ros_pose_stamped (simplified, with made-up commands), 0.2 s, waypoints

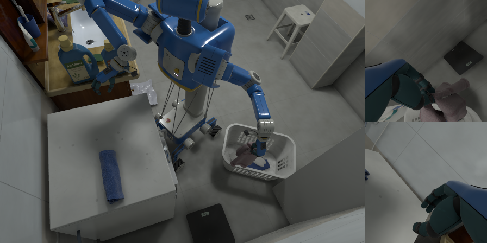R 505 -81 1029, 30 -6 -95, 93 -18 31, 35, tips 15 22 125, 21 71 125, 4 72 126. L 55 596 739, -13 -32 -94, -37 -86 34, 0, tips 12 -37 124, 22 -50 125, 5 -51 124. Base. Camera 738 655 1909, -38 -34 -86, -72 70 4
right_pose: {position: {x: 0.5050, y: -0.0805, z: 1.0287}, orientation: {x: 0.763, y: 0.627, z: 0.100, w: 0.120}}
right_gripper: {position: 0.0349}
right_thumb: {thumb_x: 0.0151, thumb_y: 0.0215, thumb_z: 0.1248}
right_index: {index_x: 0.0210, index_y: 0.0713, index_z: 0.1252}
right_middle: {middle_x: 0.0042, middle_y: 0.0716, middle_z: 0.1256}
left_pose: {position: {x: 0.0547, y: 0.5959, z: 0.7392}, orientation: {x: 0.964, y: -0.200, z: -0.034, w: 0.171}}
left_gripper: {position: 0.0000}
left_thumb: {thumb_x: 0.0124, thumb_y: -0.0365, thumb_z: 0.1243}
left_index: {index_x: 0.0217, index_y: -0.0499, index_z: 0.1253}
left_middle: {middle_x: 0.0047, middle_y: -0.0511, middle_z: 0.1242}
base: {forward: 0.0000, left: 0.0000, turn_left: 0.000}

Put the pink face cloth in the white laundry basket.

right_pose: {position: {x: 0.5058, y: -0.0811, z: 1.0292}, orientation: {x: 0.763, y: 0.627, z: 0.097, w: 0.122}}
right_thumb: {thumb_x: 0.0152, thumb_y: 0.0212, thumb_z: 0.1246}
right_index: {index_x: 0.0210, index_y: 0.0709, index_z: 0.1252}
right_middle: {middle_x: 0.0042, middle_y: 0.0724, middle_z: 0.1254}
left_pose: {position: {x: -0.0651, y: 0.5728, z: 0.6592}, orientation: {x: 0.979, y: -0.100, z: -0.018, w: 0.174}}
left_thumb: {thumb_x: 0.0192, thumb_y: -0.0688, thumb_z: 0.1090}
left_index: {index_x: 0.0192, index_y: -0.0298, index_z: 0.1149}
left_middle: {middle_x: 0.0050, middle_y: -0.0422, middle_z: 0.1200}
base: {forward: 0.0000, left: -0.0005, turn_left: 0.000}
